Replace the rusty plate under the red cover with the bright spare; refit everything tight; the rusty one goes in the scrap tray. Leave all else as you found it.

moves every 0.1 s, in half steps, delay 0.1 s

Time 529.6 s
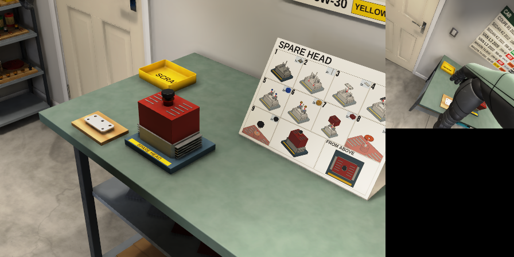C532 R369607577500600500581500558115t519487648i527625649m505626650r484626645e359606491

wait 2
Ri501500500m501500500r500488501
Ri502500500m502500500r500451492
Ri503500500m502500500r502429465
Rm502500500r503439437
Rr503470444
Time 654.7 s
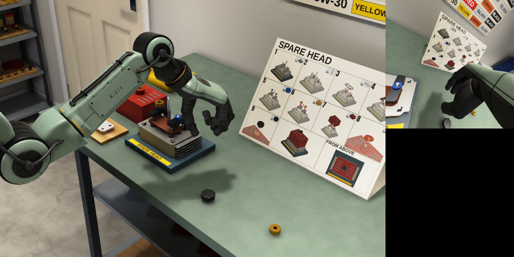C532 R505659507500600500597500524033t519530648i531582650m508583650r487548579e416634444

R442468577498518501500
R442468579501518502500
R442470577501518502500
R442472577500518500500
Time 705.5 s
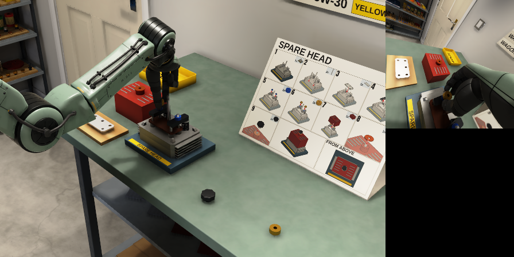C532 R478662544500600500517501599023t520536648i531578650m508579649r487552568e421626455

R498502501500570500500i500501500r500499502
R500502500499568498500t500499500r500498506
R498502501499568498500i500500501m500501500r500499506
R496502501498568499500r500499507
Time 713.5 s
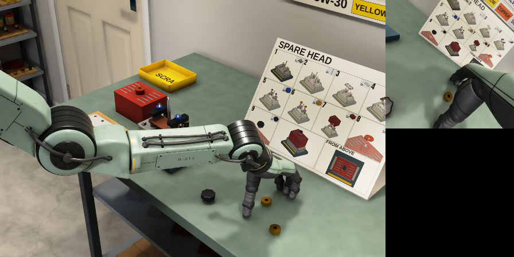C532 R544694476500600500573500569115t520488648i527625649m505625650r484617647e444620429

Rm500502500
Rm500498500
R500496500t500502500i500495501m500496500r500498499
R500478500t500505501i500491501m500493500r500493500
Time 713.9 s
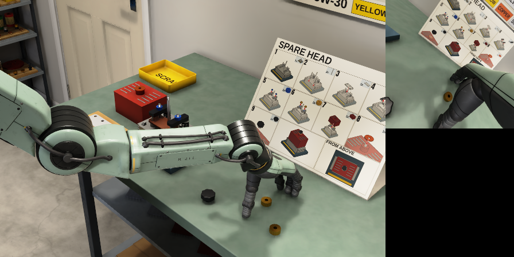C532 R544693476500600500573500569115t520487648i527624649m505626650r484626646e444620429

R495456505t500508501i500489501m500491500r500490500
R480444520t500510501i500489500m500489500r500490500
R464442534t500511500i500490500m500489500r500489500
R453440548t500511500i500496500m500489500r500489500
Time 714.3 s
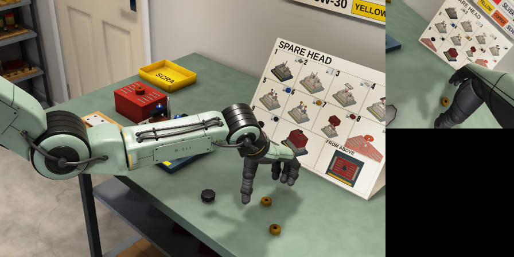C532 R540682480501600500573500569094t520499649i527609650m505614649r484613645e439624430

R445444558t500505500i500496500m500495500r500495500
R441448561t500505500i500497500m500495500r500496500
R440452561t500504500m500499500
R438454564t500513500i500494500m500497500
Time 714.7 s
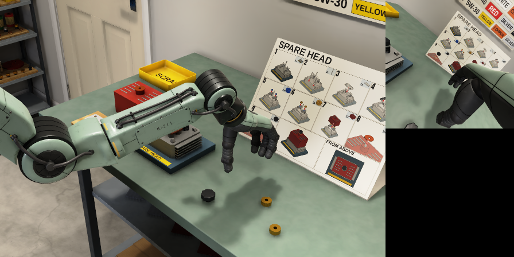C532 R527670493501600500573499568080t520506649i527605650m505607650r484606645e431629434

R438454564t500501500i501500500
R438456564i500501500
R438456564
R438456564i500501500
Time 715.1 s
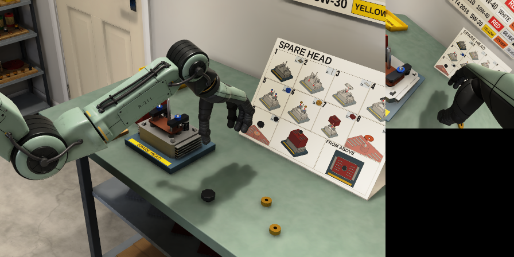C532 R514660507501600500573500568078t520508649i527605650m505605650r484605645e425630440

R436458564
R437460566
R437464566
R440472561
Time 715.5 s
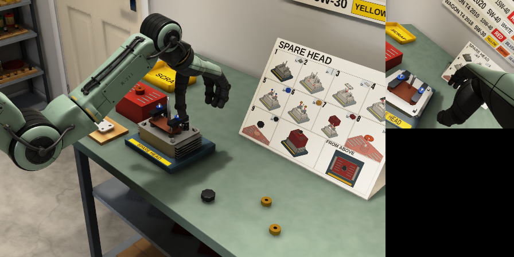C532 R499651522500600500573500568078t520507649i527605650m505605650r484605645e421630448

R446482555
R461498539
R476512525
R490512511
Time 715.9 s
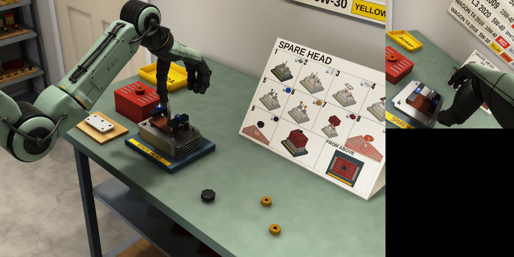C532 R490650531500600499573500569078t520507649i527605650m505605650r484605645e417630452

hold
hold
hold
R501518498
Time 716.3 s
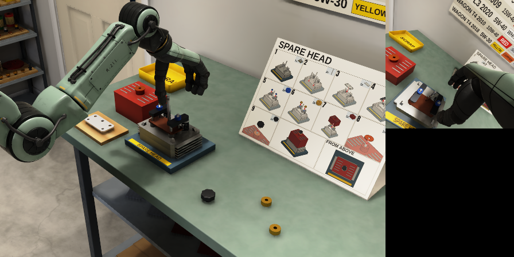C532 R490650531500600500573500569078t520507649i527605650m505605650r484605645e417630452

R505540495
R505556495
R503564495t500502500i500498500m500498500r500498500
R499558498t500506500i500495500m500495500r500495500
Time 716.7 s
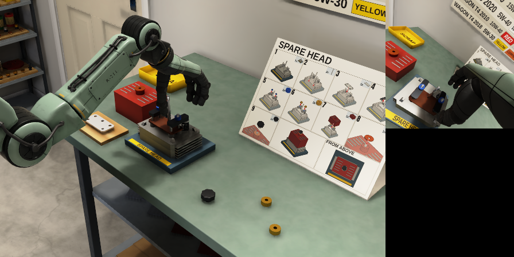C532 R491662530500600499573501569078t520508649i527604650m505605650r484605645e415632449

R500544500t500509500i500492500m500492500r500492500
R499530498t500505500i500495500m500495500r500495500
R499518498t500504500i500495500m500495500r500495500
R500508500t500499500i500499500m500500501r500495500
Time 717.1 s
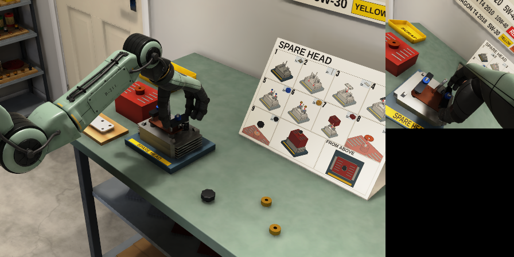C532 R491669530500600500573500569064t520514649i527598650m505598650r484598645e413634447

Rt500506500i500496500m500499500r500495500
Rt500514499i500492500m500497500
Rt501520498i500489499m500495499
Rt501517498
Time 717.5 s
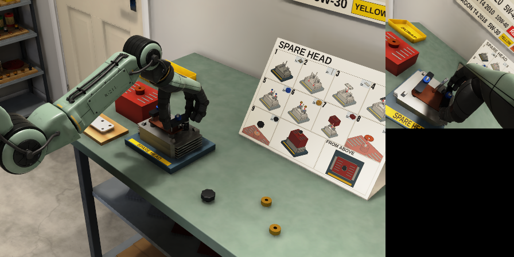C532 R491669530500600500573500569059t519517649i528597650m505595650r484593645e413634447

Rt502519497i499485498m500495499r500497500
Rr500496500
Rt502517498
R501498502t502513499i500489499m500499500
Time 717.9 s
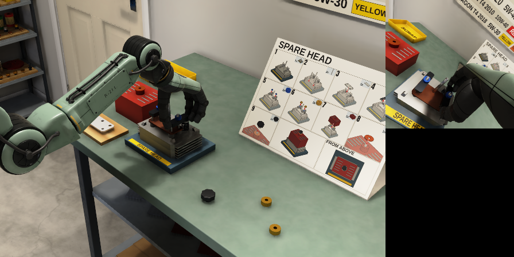C532 R491669530500600500573500569057t519518649i527597650m505590649r484590646e413634447

R500484500t502511499i500490499m500501500
R500466500t502509499i500492499m500502500
R502442499t502506500i499493500
R500428500t501504500i499493500m500502501
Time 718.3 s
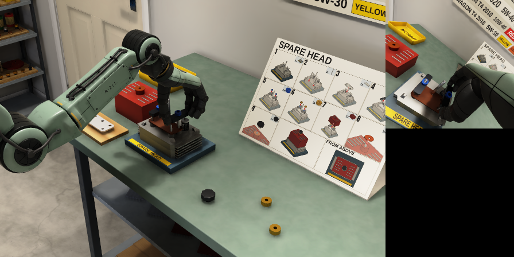C532 R491662530500600500573500569058t520517649i528598650m505592649r484589645e414633448

R500430500t501505500
R501440498t501510499i500491499m500499500
R511456485t501513499i500490499
R523474469
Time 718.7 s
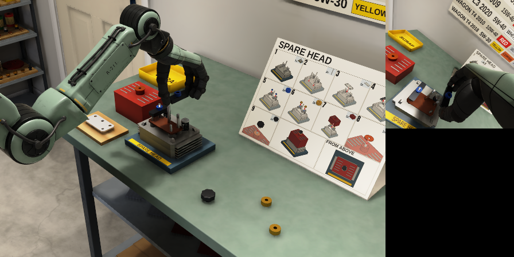C532 R492649529500600500573500569058t520517649i527597650m505592649r484589645e418630451

R538494447m500499500r500499500
R552510429t502510499i499491499
R556524421t502509499
R556530421t502507499i499492499m500501500
